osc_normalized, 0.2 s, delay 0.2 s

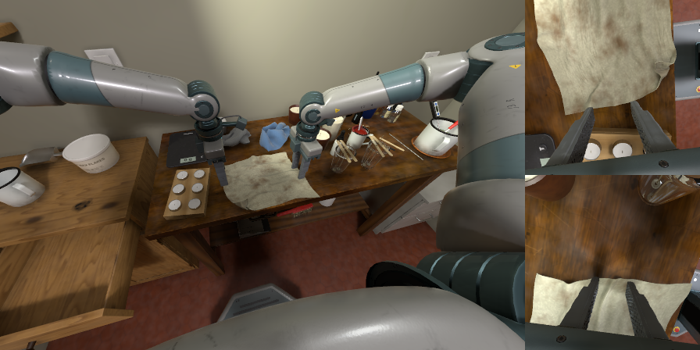R 525 -264 160, 0 -1 -100, -100 -9 0, 45. L 531 17 214, 0 0 -100, -100 -2 0, 60. Base. Head -14 50. Camera 129 -20 672, 62 -16 -77, -25 -97 0

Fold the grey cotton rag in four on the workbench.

[0.000, -0.002, 0.000, 0.000, 0.000, 0.000, 0.30, -0.061, -0.113, -0.009, -0.001, 0.000, 0.199, 0.42, 0.000, 0.000, 0.000, 0.000, 0.000]
